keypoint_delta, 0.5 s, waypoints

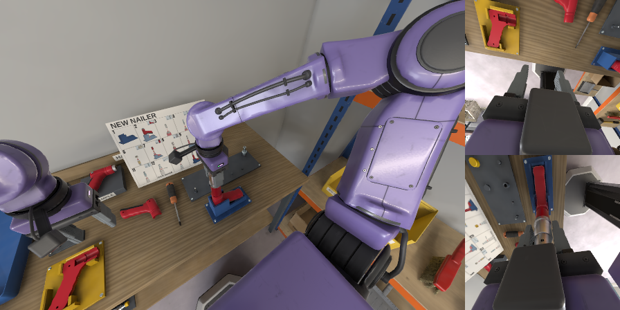R -57 399 286, 0 100 0, 58 0 -81, 39. L -315 369 127, -2 100 1, 85 1 52, 56. Base. Head -34 46. Camera 621, 0 72 69, 100 0 0

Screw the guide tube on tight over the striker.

R500500500476499463524499538 L500500499500499501500500501 B500500500 E500500
